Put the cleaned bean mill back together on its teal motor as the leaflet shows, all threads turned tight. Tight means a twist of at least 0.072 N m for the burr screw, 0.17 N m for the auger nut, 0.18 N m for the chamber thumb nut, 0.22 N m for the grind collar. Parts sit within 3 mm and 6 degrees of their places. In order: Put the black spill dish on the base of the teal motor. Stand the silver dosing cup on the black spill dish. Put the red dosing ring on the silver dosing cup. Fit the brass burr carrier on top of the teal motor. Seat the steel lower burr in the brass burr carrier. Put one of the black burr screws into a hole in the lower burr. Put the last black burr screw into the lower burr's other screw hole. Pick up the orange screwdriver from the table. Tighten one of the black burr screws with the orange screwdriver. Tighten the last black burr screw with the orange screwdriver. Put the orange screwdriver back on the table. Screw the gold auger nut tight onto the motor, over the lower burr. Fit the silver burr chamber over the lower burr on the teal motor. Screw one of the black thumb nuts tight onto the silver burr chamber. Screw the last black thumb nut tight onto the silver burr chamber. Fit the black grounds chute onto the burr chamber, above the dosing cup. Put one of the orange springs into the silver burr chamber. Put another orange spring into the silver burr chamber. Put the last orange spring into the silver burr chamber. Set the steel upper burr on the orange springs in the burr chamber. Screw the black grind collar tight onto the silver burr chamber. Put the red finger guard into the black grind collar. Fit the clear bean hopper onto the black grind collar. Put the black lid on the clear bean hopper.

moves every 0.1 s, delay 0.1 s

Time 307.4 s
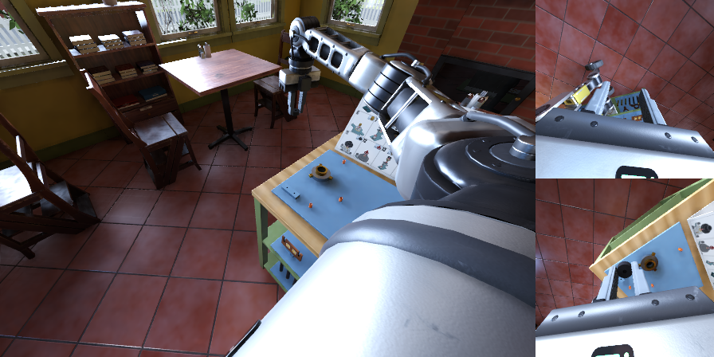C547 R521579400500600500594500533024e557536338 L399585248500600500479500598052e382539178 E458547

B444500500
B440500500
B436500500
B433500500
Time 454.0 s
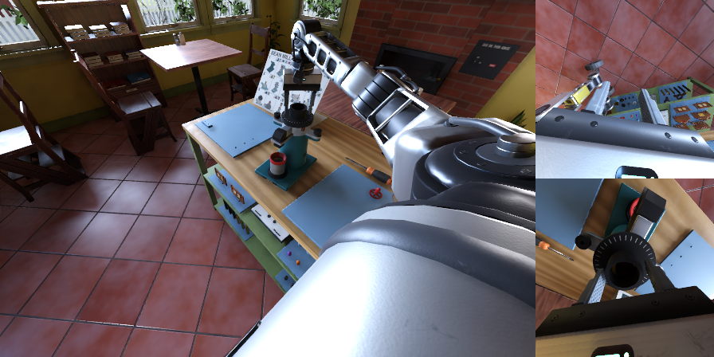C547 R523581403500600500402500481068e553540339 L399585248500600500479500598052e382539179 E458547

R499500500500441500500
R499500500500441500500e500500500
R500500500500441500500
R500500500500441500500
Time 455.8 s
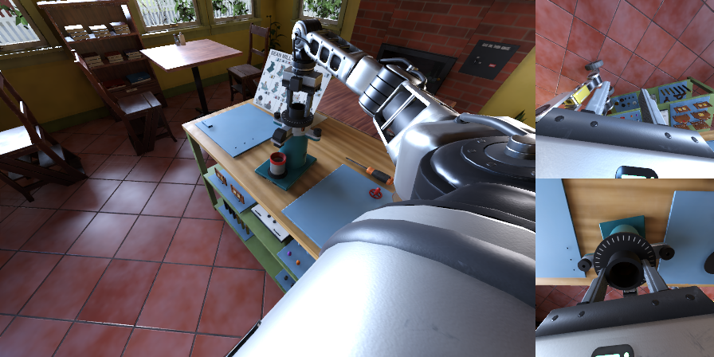C547 R523581403500600500581500442057e555537339 L399585248500600500479500598052e382539179 E458547

R500500501500546500500
R500500501500555500500
R500500501500555500500
R500500501500555500500
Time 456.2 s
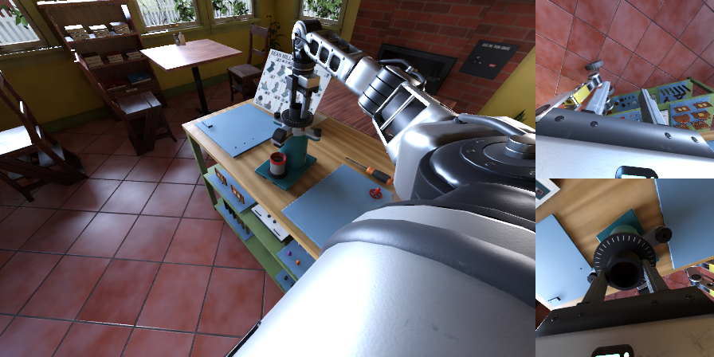C547 R523581403500600500530500405057e555538339 L399585248500600500479500598052e382539179 E458547

R500500501500555500500
R500500501500555500500e496505500
R500500501500556500500
R500500501500556500500
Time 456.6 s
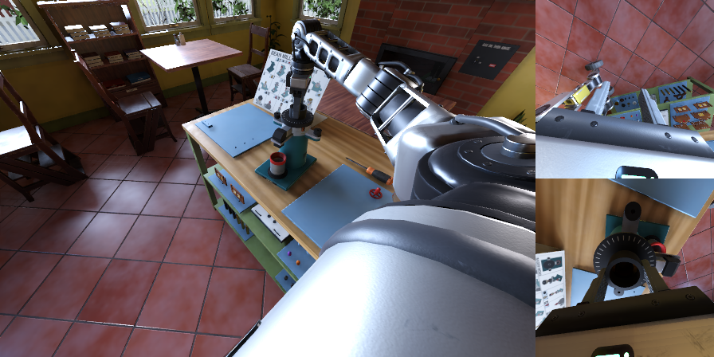C547 R523581403500600500442500418057e553540339 L399585248500600500479500598052e382539179 E458547

R500499501500555500500
R500499501500555500500
R500499501500555500500
R500500500500555500500
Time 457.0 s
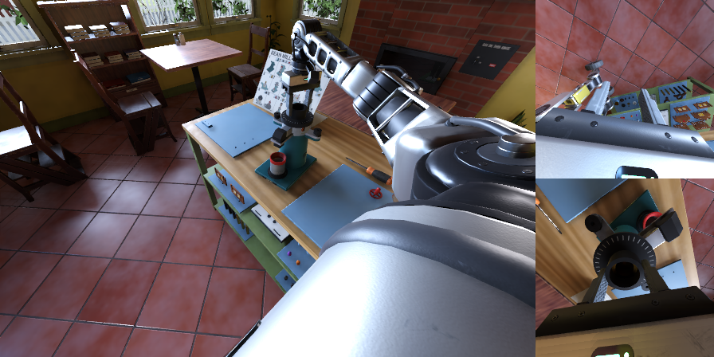C547 R523581403500600500403500476057e552540339 L399585248500600500479500598052e382539178 E458547

R500500500501557500500
R500500499500557500500
R500500500500557500500
R499500500499557500500e494506499
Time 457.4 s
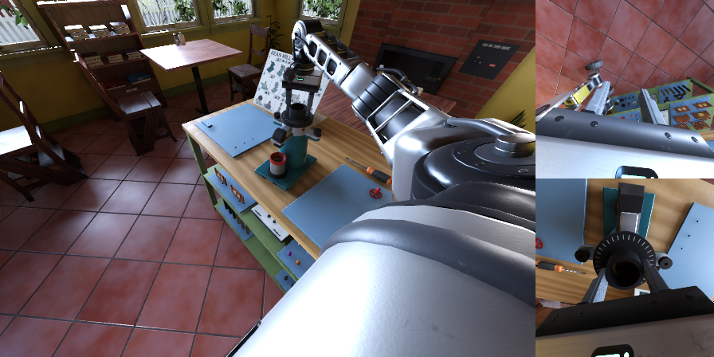C547 R524581403501600500416501554057e552542339 L399585248500600500479500598052e382539179 E458547

R499500500500558501500
R499500499500556500500
R499500500500557500500
R499500500500556500500
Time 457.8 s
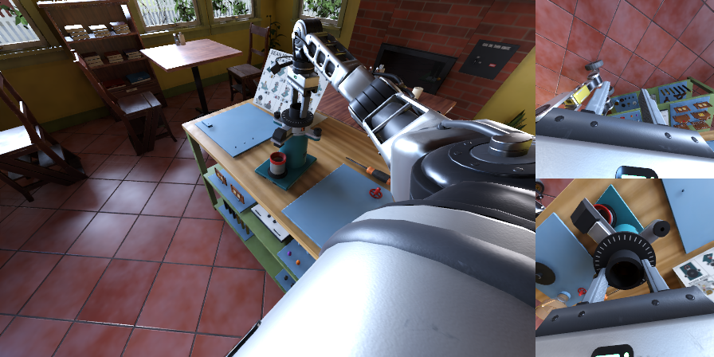C547 R524581403500600500483500599057e551544339 L399585248500600500479500598052e382539179 E458547

R500500501500553500500
R500500501500533500500
R500500500500513500500
R500500500500504500500
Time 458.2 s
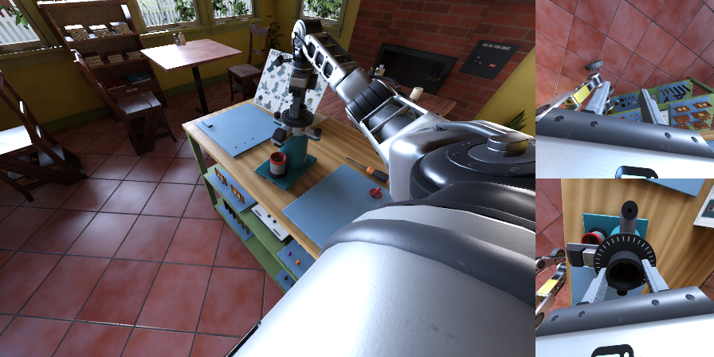C547 R523581403500600500541500591057e550544339 L399585248500600500479500598052e382539179 E458547

hold
hold
R501500500500508500500
R501500500500514500500
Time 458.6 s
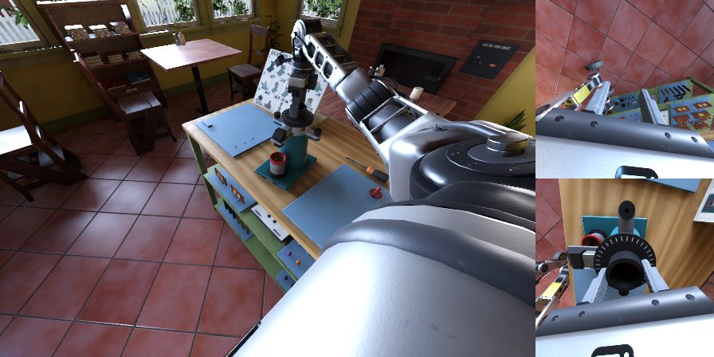C547 R523581403500600500545500589057e550545338 L399585248500600500479500598052e382539179 E458547

R500500500500511500500
hold
hold
R500500500500502500514
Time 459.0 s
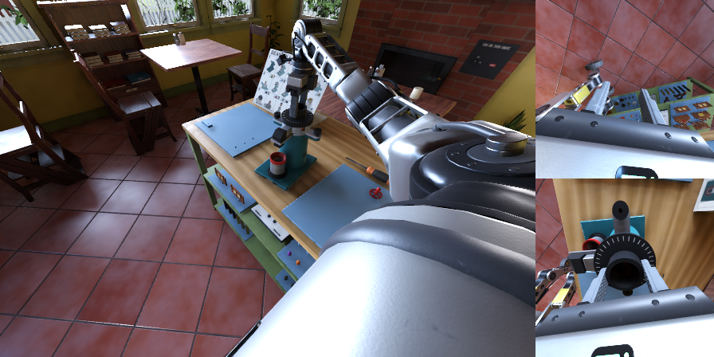C547 R523581403500600500552500585057e550545338 L399585248500600500479500598052e382539179 E458547

hold
hold
hold
R500500500500501500500
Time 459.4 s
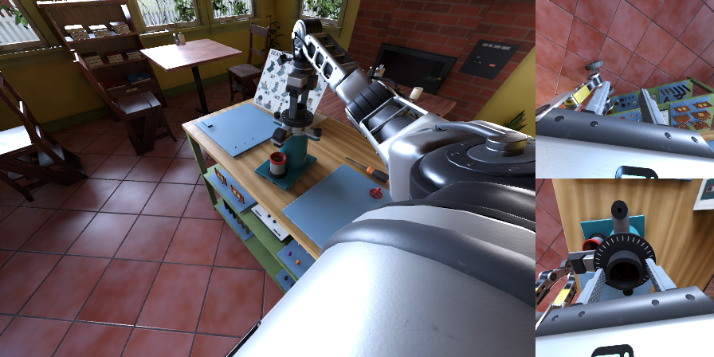C547 R524581403500600500553500585071e550545338 L399585248500600500479500598052e382539179 E458547

hold
hold
R500484500
R502469499
